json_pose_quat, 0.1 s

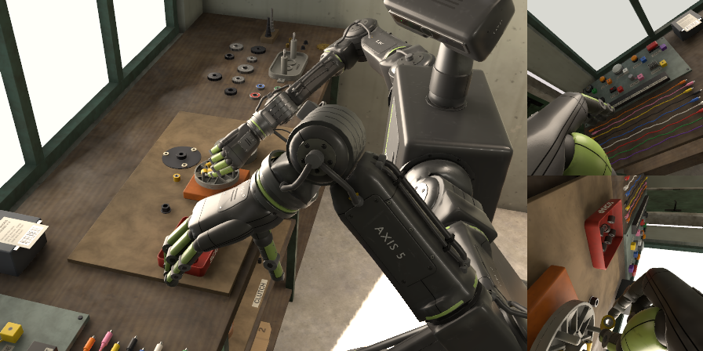R 483 -235 102, 75 -11 -65, 15 99 1, 5, tips 16 32 124, 16 61 125, 7 44 69, -10 41 61, -22 40 55. L 326 440 457, 0 0 -100, -100 0 0, 96, tips 15 12 123, 21 -106 124, 4 -106 125, -13 -107 122, -28 -104 102. Base. Camera 227 951 976, 9 -80 -59, -99 -12 1
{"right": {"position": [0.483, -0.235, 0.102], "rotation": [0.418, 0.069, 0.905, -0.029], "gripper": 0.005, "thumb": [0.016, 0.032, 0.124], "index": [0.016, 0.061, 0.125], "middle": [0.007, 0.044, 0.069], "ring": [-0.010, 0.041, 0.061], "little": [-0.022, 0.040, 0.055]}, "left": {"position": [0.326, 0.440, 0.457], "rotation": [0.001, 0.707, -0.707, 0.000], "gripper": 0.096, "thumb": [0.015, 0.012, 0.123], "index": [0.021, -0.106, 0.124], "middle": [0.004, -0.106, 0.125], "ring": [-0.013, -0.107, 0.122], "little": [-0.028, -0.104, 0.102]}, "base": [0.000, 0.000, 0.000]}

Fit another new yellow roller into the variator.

{"right": {"position": [0.482, -0.236, 0.093], "rotation": [0.418, 0.068, 0.905, -0.031], "gripper": 0.000, "thumb": [0.017, 0.036, 0.123], "index": [0.016, 0.056, 0.124], "middle": [0.007, 0.044, 0.068], "ring": [-0.010, 0.042, 0.061], "little": [-0.021, 0.040, 0.056]}}
